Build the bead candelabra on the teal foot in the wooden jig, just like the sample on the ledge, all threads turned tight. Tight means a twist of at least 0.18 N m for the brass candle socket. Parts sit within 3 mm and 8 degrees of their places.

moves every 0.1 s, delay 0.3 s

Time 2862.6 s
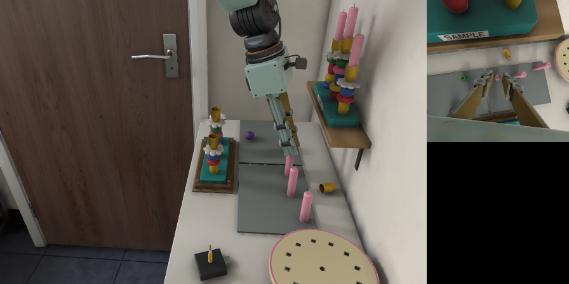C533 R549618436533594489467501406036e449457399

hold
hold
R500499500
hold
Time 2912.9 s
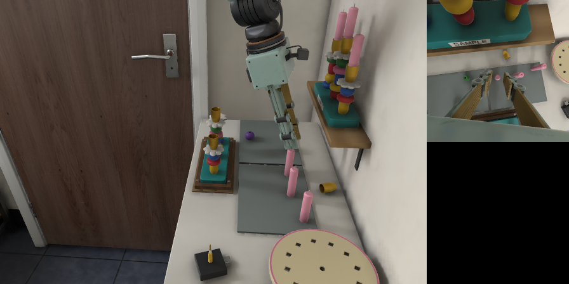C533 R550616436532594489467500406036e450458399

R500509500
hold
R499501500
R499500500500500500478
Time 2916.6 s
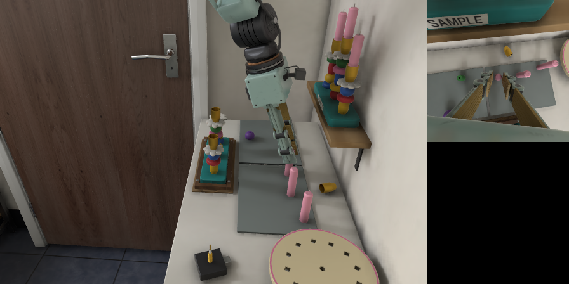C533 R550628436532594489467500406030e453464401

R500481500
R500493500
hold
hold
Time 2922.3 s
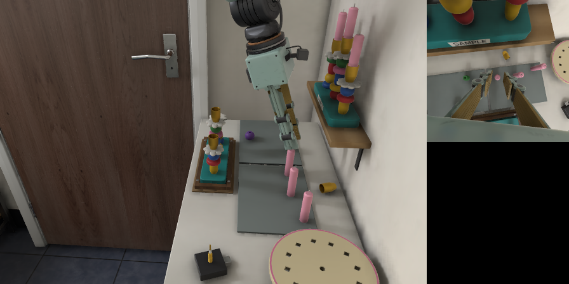C533 R549617436532594489467500406036e450458399

R499510501
hold
hold
R500499499500500500478
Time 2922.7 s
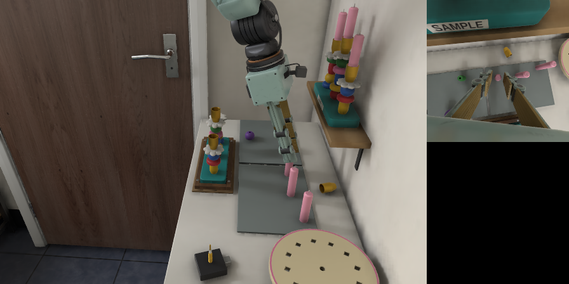C533 R550627436532594488467500406036e453464401

hold
hold
hold
hold
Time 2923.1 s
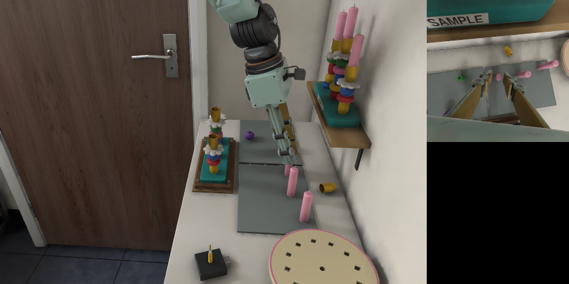C533 R550628436532594489467500406028e453464401

hold
R500491500500500500493
R500484500500500500504
R500490500
R501504500
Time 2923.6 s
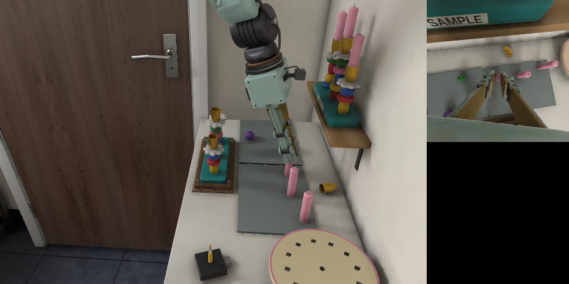C533 R550628436532594488467500406019e452463401

R501512500
R500510500
R500506501
hold
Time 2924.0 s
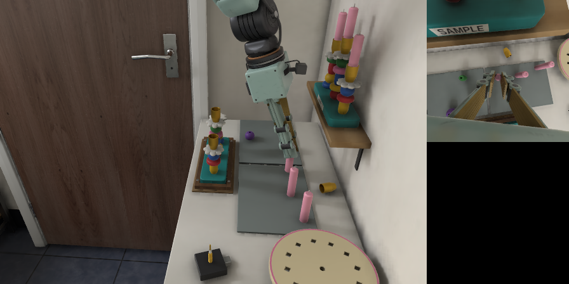C533 R550626436532594488467500406018e452463401

hold
hold
R500500500500500500511
hold
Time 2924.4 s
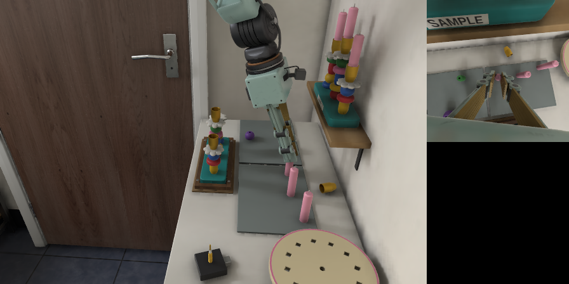C533 R550628436532594488467500406018e453464401

hold
hold
hold
hold
hold
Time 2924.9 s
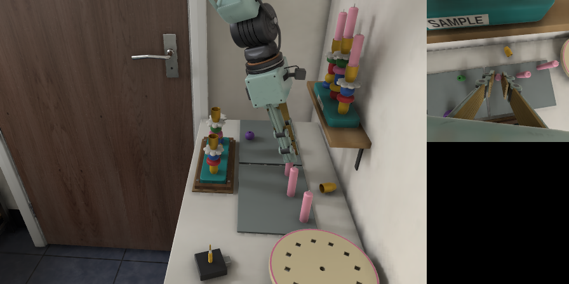C533 R550628436532594489467500406030e453464401

hold
R500483499
R500468499500500500506
R499467500
R500481501
R500493500
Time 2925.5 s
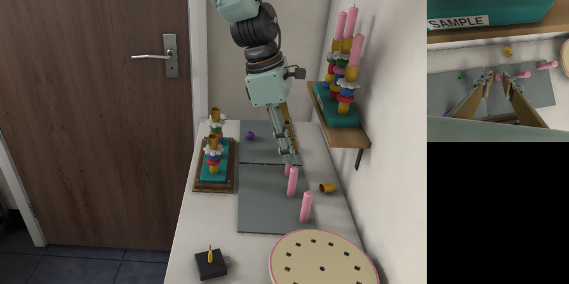C533 R550623436533594488467500406030e451460400

hold
R500500500
hold
hold
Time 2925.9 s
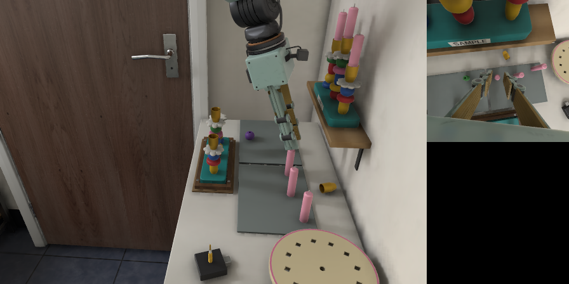C533 R550616436532594489467500406036e449456399

hold
R500516500
R500530500
R501533501
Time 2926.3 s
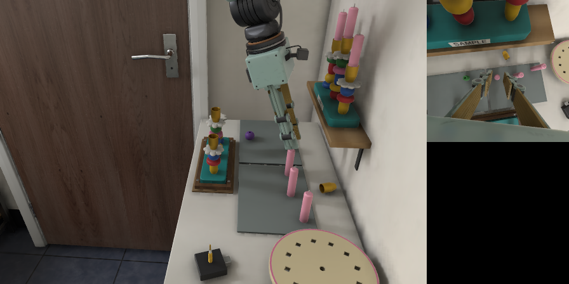C533 R549616436532594488467500406036e449456399

R500522500
R500510500
hold
hold
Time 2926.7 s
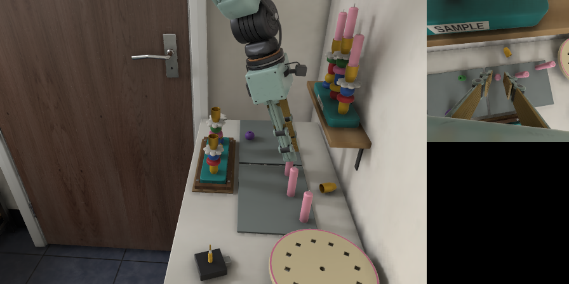C533 R550627436532594488467500406036e452463401

R500499500500500500478
hold
hold
hold
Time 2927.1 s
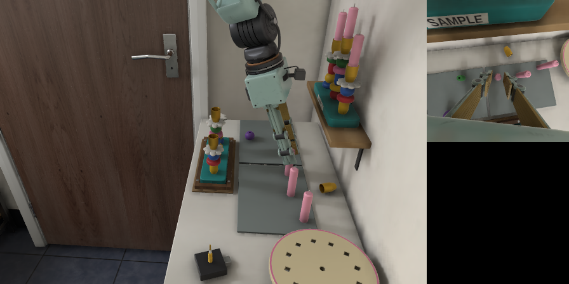C533 R550628436532594488467500406034e453464401

hold
hold
R500491500500500500493
R500484500500500500504
R499490500
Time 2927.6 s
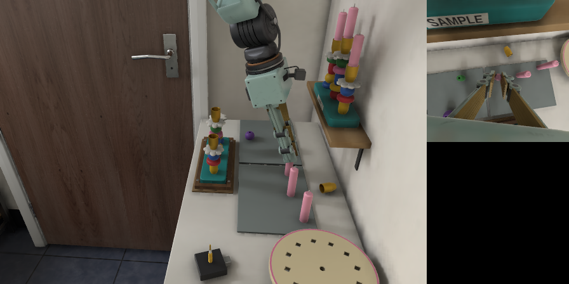C533 R550628436532594488467500406019e453464401

R500504500
R501512500
R500510500
R500507500
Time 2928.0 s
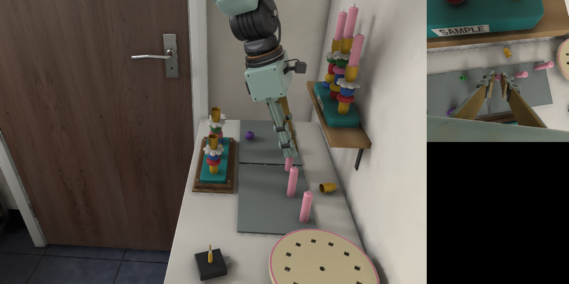C533 R550625436532594488467500406018e452462401

hold
hold
hold
R500500500500500500511
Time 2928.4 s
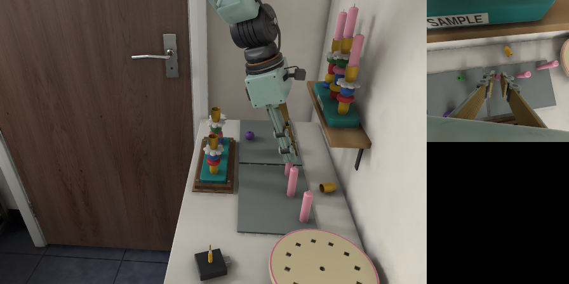C533 R550628436532594488467500406018e453464401

hold
hold
hold
hold
hold
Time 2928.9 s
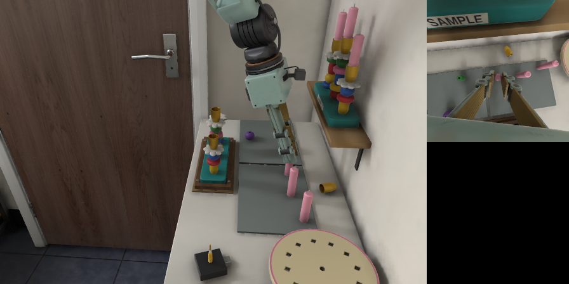C533 R550628436532594488467500406030e453464401

hold
hold
hold
hold
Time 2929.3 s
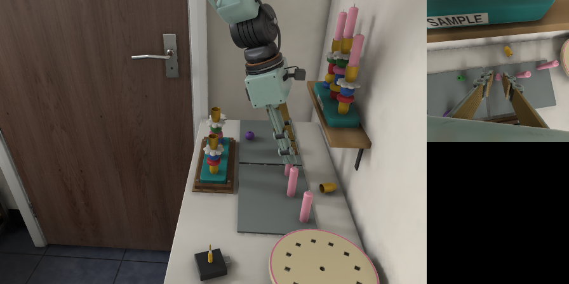C533 R550628436532594488467500406030e453464401

hold
hold
hold
hold
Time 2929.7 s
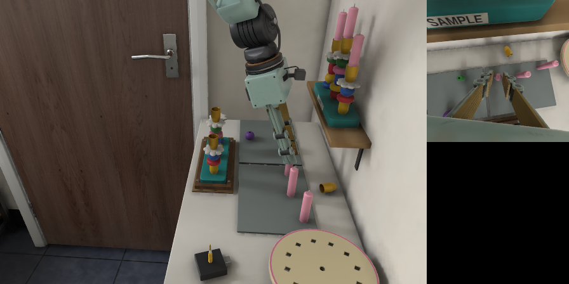C533 R550628436532594488467500406030e453464401

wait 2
R500483500
R500467500500500500506
R499466500
R500480500
R500493500
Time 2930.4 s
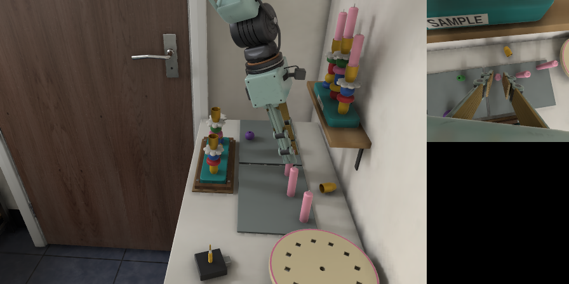C533 R550624436533594488467500406030e451460400

hold
hold
hold
hold
